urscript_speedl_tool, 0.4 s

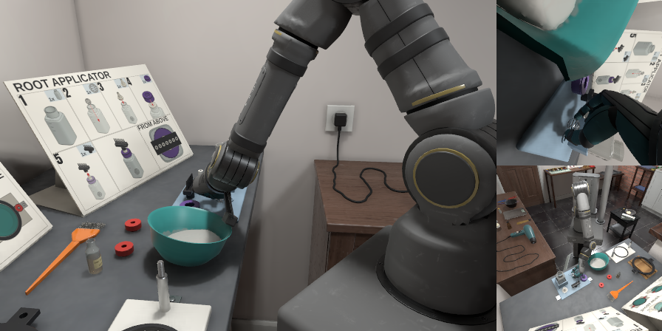R -63 335 687, 31 67 67, -91 0 42, 11, tips 13 22 104, 13 56 105, 5 37 63. Base. Camera 357, 0 36 93, 100 0 0

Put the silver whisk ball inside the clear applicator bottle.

speedl(in_tool([0.000, 0.000, 0.000, 0.00, 0.00, 0.00]), a=5)
rq_move(255)
set_thumb([0.003, 0.017, -0.004])
set_index([0.002, -0.013, -0.004])
set_middle([0.000, -0.001, -0.007])
set_base([0.000, 0.000, 0.000])
